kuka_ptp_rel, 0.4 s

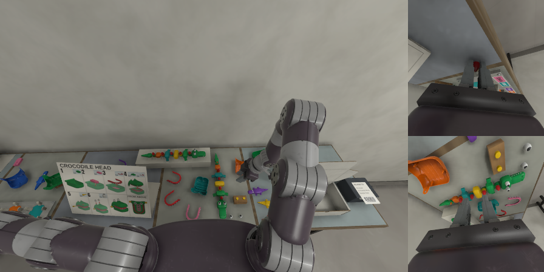R joints 17 48 8 120 -101 -23 7, 388 -201 141, 10 37 -92, -97 22 -1, 29. L joints 79 94 -11 65 -117 -17 87, 225 749 17, 33 34 -88, -71 70 0, 15. Torso joints 807. Base. Head -2 49. Camera 19 -3 900, 65 -3 -76, -4 -100 0

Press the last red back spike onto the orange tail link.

R: PTP_REL {A1 0.16, A2 0.05, A3 0.00, A4 -0.04, A5 -0.10, A6 -0.06, A7 -0.06}
L: PTP_REL {A1 0.10, A2 -2.83, A3 0.80, A4 3.39, A5 4.16, A6 0.55, A7 -4.44}
L: GRIP(0.3)
